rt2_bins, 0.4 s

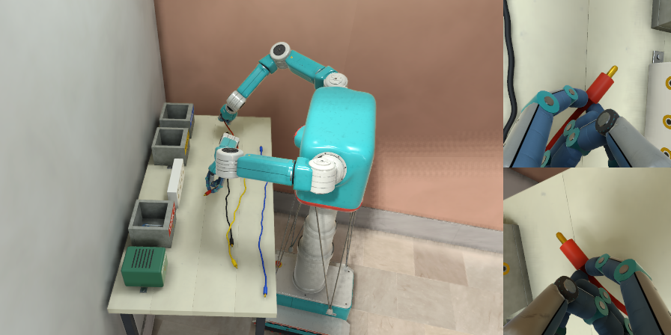R 551 -361 83, 38 -38 -84, -54 64 -54, 0, tips 0 24 80, 7 0 122, 0 -6 96, -8 0 122. L 475 110 69, 23 49 -84, 36 76 54, 0, tips 0 -23 80, 9 0 123, 0 6 96, -8 0 123. Base. Camera 59 1332 1373, 15 -72 -67, -97 -23 3

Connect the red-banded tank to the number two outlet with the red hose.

0 132 198 128 135 123 173 255 128 128 128 128 128 128 128 128 128 128 128 128 124 162 138 128 128 89 255 128 128 128 128 128 128 128 128 128 128 128 128 128 128 128
